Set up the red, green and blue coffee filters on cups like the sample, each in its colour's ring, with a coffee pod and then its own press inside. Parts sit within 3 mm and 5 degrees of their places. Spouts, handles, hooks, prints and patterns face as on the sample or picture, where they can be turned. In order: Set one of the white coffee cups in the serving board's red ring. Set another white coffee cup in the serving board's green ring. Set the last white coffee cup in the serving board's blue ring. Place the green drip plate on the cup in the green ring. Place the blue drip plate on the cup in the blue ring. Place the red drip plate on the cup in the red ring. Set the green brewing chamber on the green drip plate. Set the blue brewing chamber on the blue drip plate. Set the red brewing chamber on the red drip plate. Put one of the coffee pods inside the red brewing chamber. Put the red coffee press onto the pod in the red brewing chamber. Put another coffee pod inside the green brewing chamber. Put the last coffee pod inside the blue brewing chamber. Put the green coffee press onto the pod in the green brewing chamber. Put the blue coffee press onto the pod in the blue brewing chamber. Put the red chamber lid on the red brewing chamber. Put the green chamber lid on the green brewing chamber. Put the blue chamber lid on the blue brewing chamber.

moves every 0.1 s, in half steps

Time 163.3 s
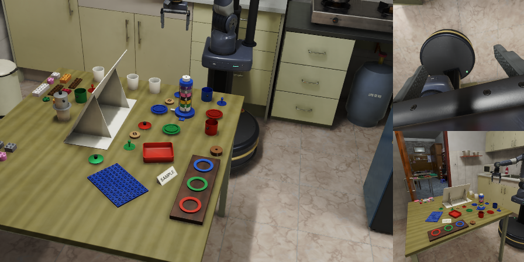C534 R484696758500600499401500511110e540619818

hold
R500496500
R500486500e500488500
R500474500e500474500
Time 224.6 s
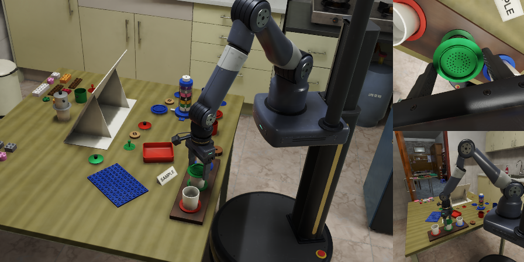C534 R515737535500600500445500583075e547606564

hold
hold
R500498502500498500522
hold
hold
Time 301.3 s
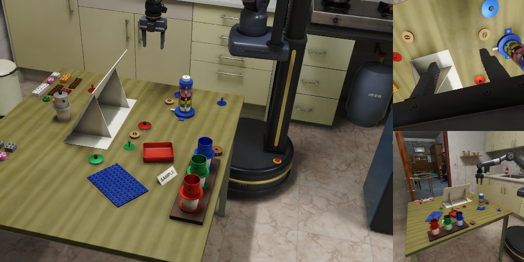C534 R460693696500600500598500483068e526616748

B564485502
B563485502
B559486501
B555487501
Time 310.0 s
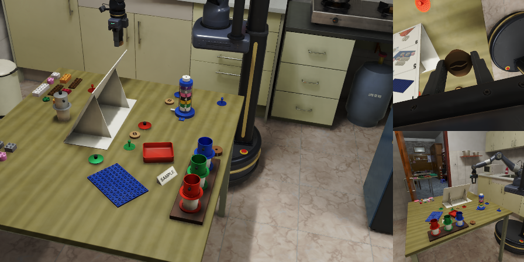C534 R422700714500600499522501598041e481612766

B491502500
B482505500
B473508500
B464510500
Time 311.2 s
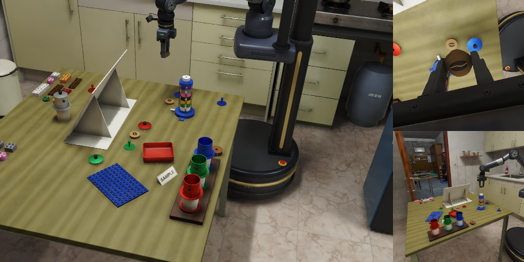C534 R480700689499600499522501597041e536612743

B439517500
B441517499
B447515499
B454513500
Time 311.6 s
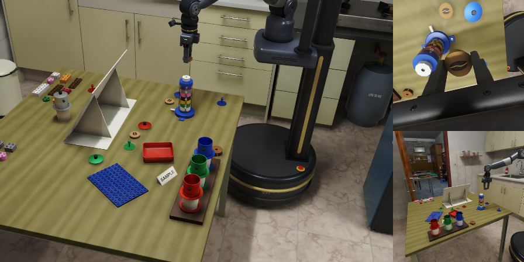C534 R504700679499600499522501597041e561612733

B461511500
B468509500
B477506500
B486504500
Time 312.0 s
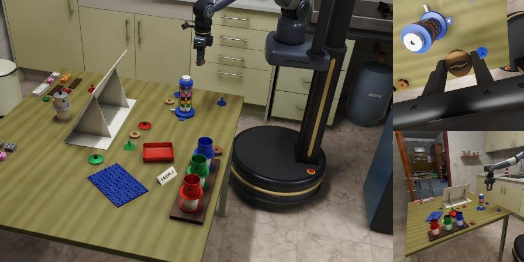C534 R516700674499600499522501597041e575612727

B494502500
B497506500
B495515500
B491525500
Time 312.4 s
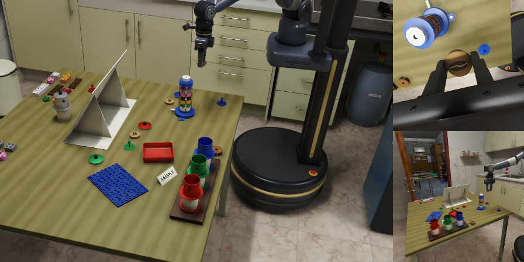C534 R517700670500600499522501597041e576612724

B487535500
B484543500
B481549499
B479555499
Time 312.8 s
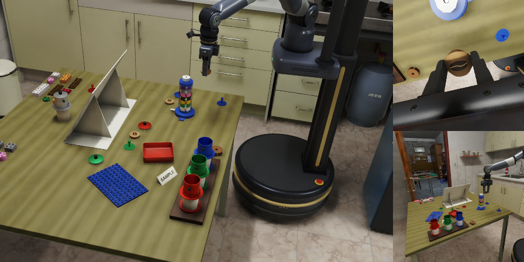C534 R522700649500600499523501597041e581612705

B478558500
B477561500
B476561500
B477560500
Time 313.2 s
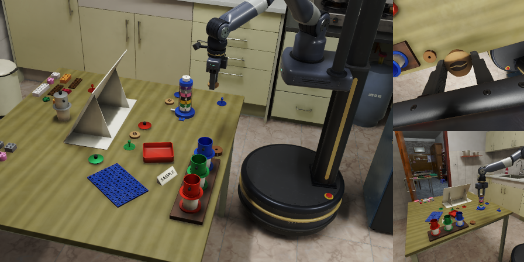C534 R529700621500600499523501597041e588612677

B479556500
B480553499
B482546499
B485539500
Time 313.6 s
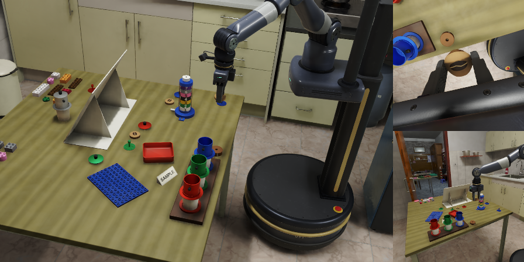C534 R534700598499600499523501597041e593612653

B488531500
B492521500
B496511500
B500506500
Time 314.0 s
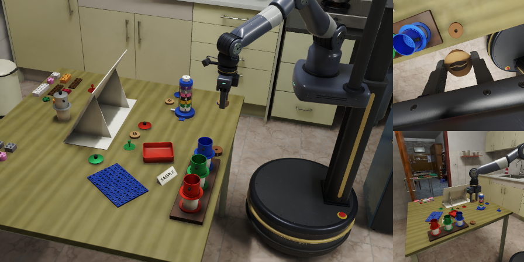C534 R536700590499600499523501597041e596612643

B502510500
B504520501
B507531501
B509541501
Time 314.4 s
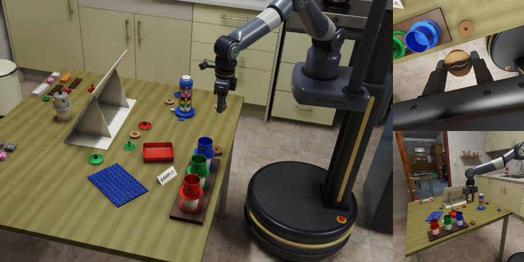C534 R534700582499600499522501597041e593612634

B510548502
B511555502
B513560502
B514563502
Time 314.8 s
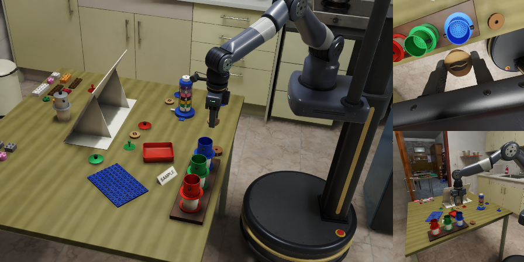C534 R525700555499600499522501598041e585612611

B514564503
B513563502
B513561502
B512557502
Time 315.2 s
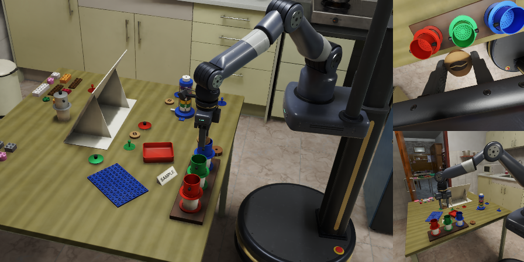C534 R516700527500600499521501598041e576612584

B511551502
B509543502
B507534501
B505524501
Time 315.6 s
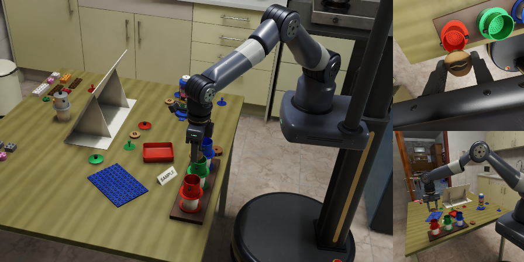C534 R511700510500600499521501598041e570612565

B503514501
hold
hold
hold
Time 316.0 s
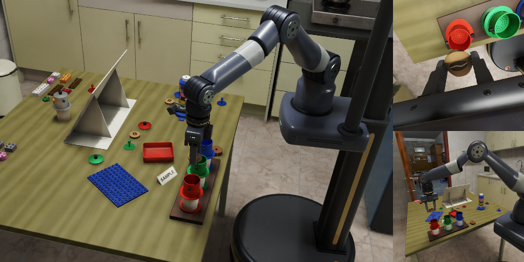C534 R511700508500600499521501598041e569612561

hold
R497510505
R494522510
R496546509
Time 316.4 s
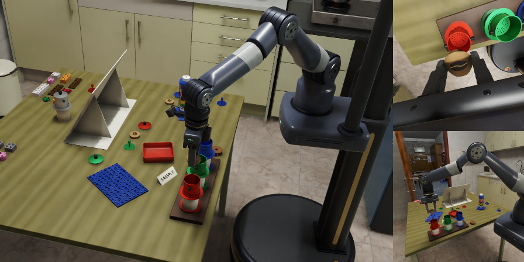C534 R509704509500600499521501598041e568613561

R499562504
R501558504500502500500
R502538502
R502518502
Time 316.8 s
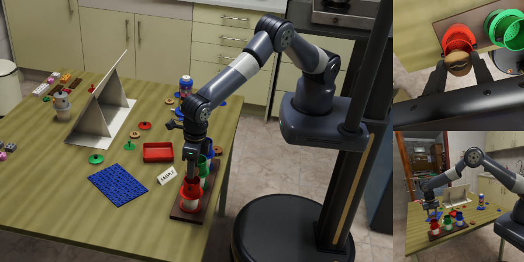C534 R509715509500600500521500598041e566618559

hold
hold
R500512502
R500526502
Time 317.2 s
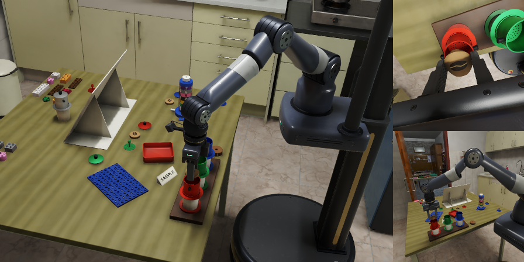C534 R509718509500600499521501598041e565619559

R501526504
R501518504
R502510502
hold
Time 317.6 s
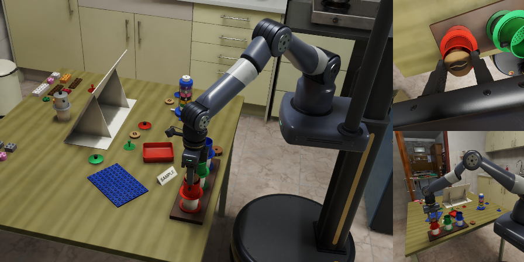C534 R509721509500600499521501598041e564621558

R502498502
hold
R500498502500500500517
hold
hold
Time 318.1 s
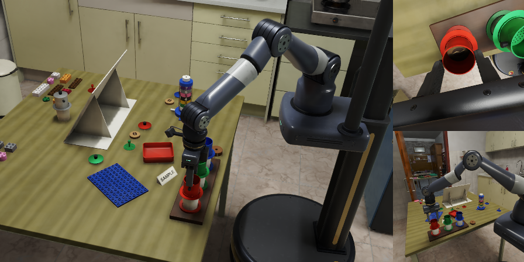C534 R509721509500600500521501598052e564621558

hold
hold
hold
R502482502500500500473
R505466503500498500500
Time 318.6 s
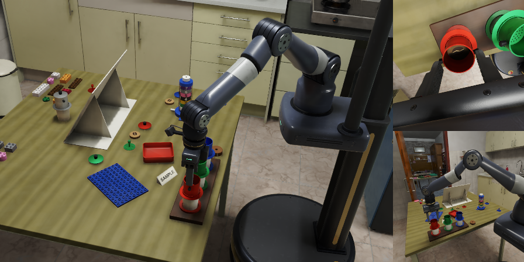C534 R509720509500600500521500598056e564621558

R519454514500492500500
R539456530500486500500
R556468543500482500500
R571488552500480500500
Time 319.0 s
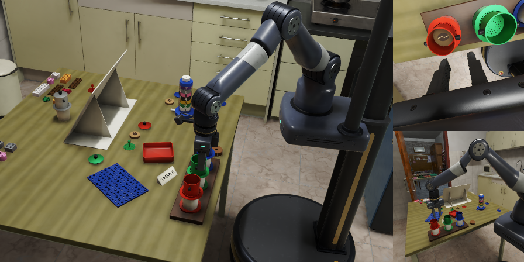C534 R518712516500600499510501599031e570610563

R573502554500480500500
R566506551500480500500
R547516535500484500500
R525522519500490500500
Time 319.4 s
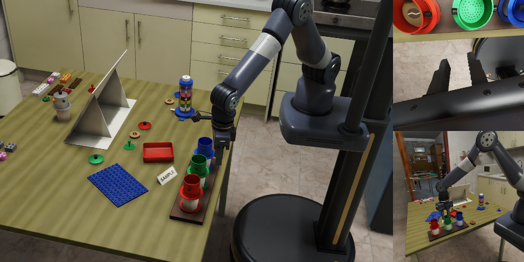C534 R530715525499600499497501600031e577600568

R510514508
R503502503
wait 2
B499498500
B498491500
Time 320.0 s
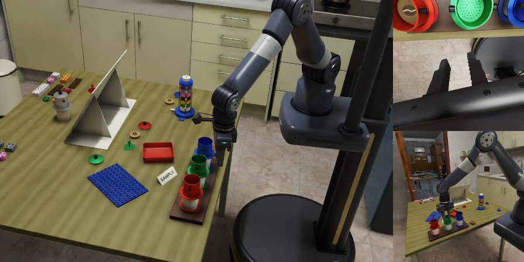C534 R531716525499600499496501600031e577601568

B496481500
B494471500
R503498503500500500500 B491462500
B490454500
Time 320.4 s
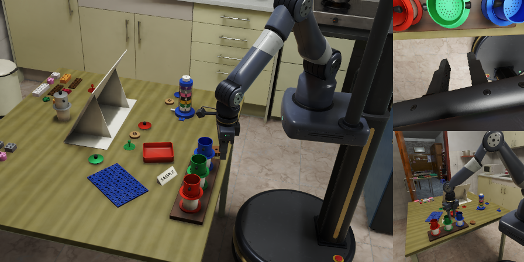C534 R535716537500600500496500600031e581600580

B488448499
B487442499
B486438500
B486435500
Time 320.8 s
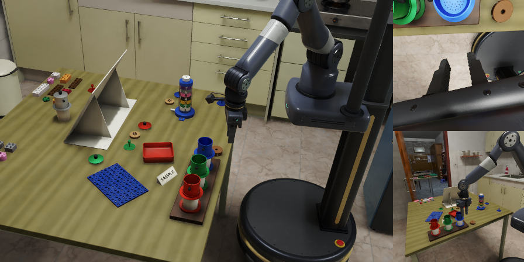C534 R543716561500600500496500600031e589601604

B486435499
B486435499
B486437500
B486441500
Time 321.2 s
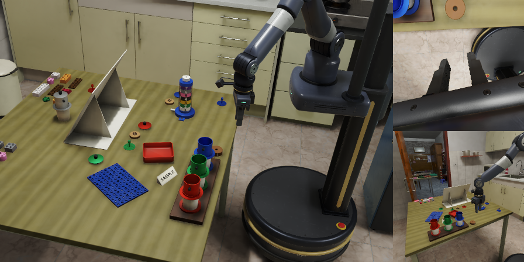C534 R552716589500600500497500600031e599601632

R500498502 B488447500
B489452500
B491459500
B493467499
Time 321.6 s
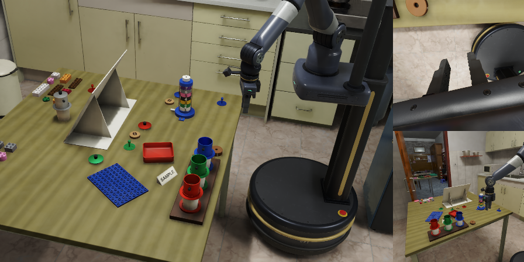C534 R560716610499600499497500600031e606601652

B495477499
B497487500
B500495500
B504494500
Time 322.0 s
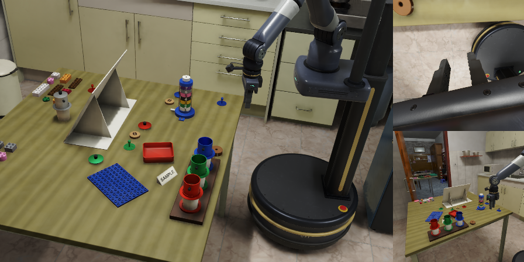C534 R562716617499600499497501600031e608601659

B509487500
B515478499
B520471499
B524464499
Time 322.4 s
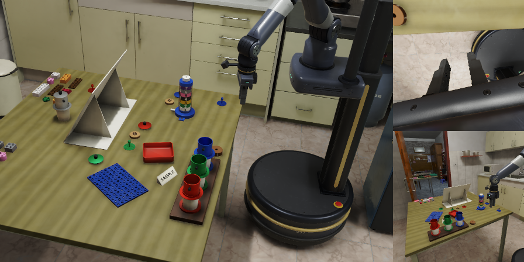C534 R557716626499600500497500600031e603601669

B528458498
B531452498
B534449498
B536446498
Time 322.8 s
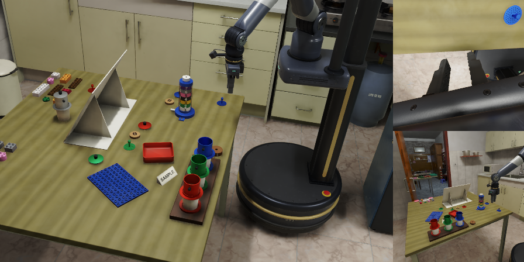C534 R545716649499600500497500600031e592601691

B538444498
B537444498
B537444498
B536446498
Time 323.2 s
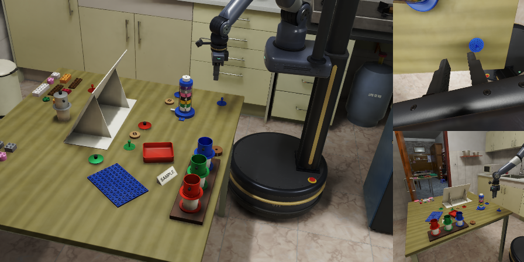C534 R531716676500600500498500600031e578601718

B534449498
B531454498
B527458498
B524464499
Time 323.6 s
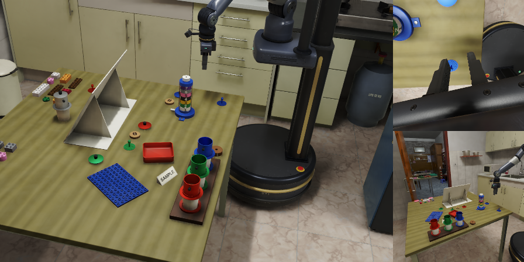C534 R519716700500600500499500600031e567601741

B519471499
B514479499
B509486499
B505494500
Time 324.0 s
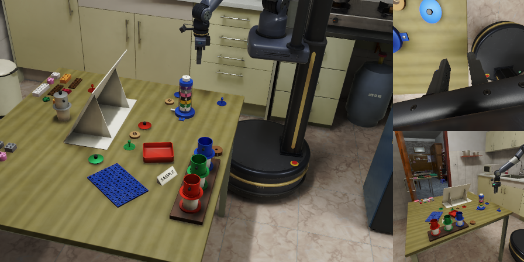C534 R514716711500600499499501600031e561601752

B505499500
B512501501
B522501501
B531501502
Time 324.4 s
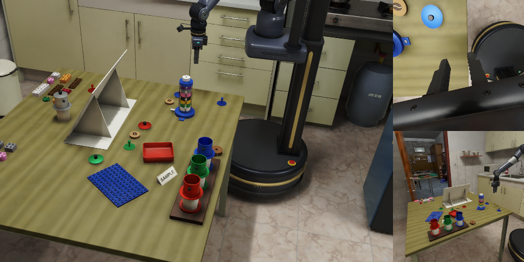C534 R511716711499600500499500600031e556601752

B539501502
B546502502
B553502502
B558502503
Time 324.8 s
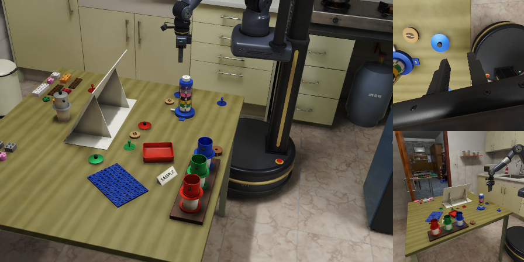C534 R493716712499600500498500600031e537601754

B563502503
B565502503
B568503503
B568503503
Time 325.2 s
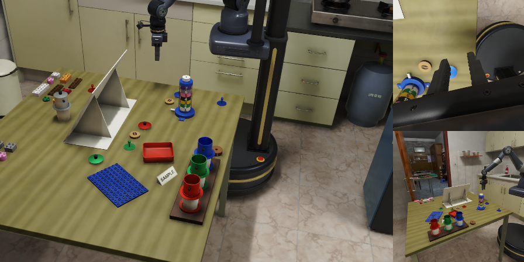C534 R466716714499600500497500600031e508601756

B568503503
B565502503
B562502503
B557502503
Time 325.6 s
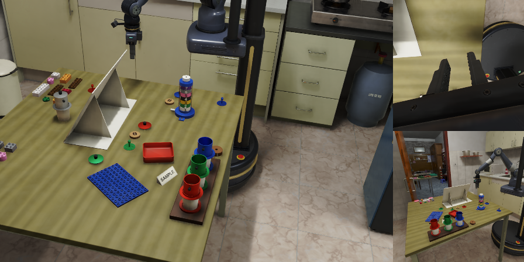C534 R434716715500600500496500600031e480601758

B551502503
B545502502
B537501502
B528501501
